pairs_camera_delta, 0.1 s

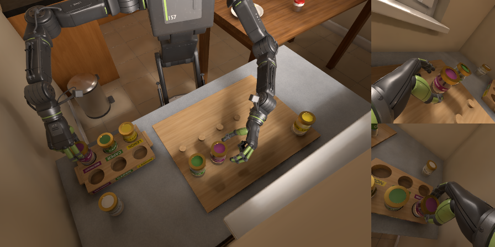R -387 90 775, 4 56 83, 37 76 -53, 52, tips 15 13 124, 24 81 125, 6 79 125, -10 43 56, -22 41 51. L 164 96 811, -81 50 30, -28 -79 54, 72, tips 15 -3 124, 24 -90 125, 7 -91 125, -10 -40 66, -22 -39 60. Base. Camera 1650, -4 -55 -83

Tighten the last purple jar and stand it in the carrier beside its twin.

R: position x=+0 y=+7 z=+12 grip=-15 thumb thumb_x=+1 thumb_y=+18 thumb_z=-2 index index_x=-1 index_y=-8 index_z=-1 middle middle_x=+0 middle_y=-8 middle_z=-2 ring ring_x=+0 ring_y=+0 ring_z=+0 little little_x=+0 little_y=+0 little_z=+0 | L: position x=-18 y=+12 z=+7 rotation rx=+0.0 ry=+0.0 rz=-0.1 grip=-1 thumb thumb_x=+0 thumb_y=+0 thumb_z=+0 index index_x=+0 index_y=+0 index_z=+0 middle middle_x=+0 middle_y=-1 middle_z=+0 ring ring_x=+0 ring_y=+0 ring_z=+0 little little_x=+0 little_y=+0 little_z=-1
